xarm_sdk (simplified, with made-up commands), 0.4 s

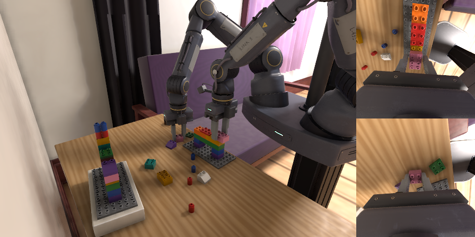R 480 -165 18, 0 0 -100, -100 -1 0, 31. L 386 5 101, 0 0 -100, -94 -33 0, 41. Base. Camera 721 558 455, -29 -86 -42, -95 32 -1
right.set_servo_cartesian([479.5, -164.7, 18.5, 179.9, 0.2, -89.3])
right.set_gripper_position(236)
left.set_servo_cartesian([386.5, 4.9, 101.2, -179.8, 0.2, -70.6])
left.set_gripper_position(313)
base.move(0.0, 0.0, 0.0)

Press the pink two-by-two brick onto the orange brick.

right.set_servo_cartesian([479.4, -164.8, 17.7, 179.8, 0.2, -89.3])
right.set_gripper_position(5)
left.set_servo_cartesian([387.3, 4.8, 117.5, -179.9, 0.2, -70.5])
base.move(-0.1, 0.0, 0.0)
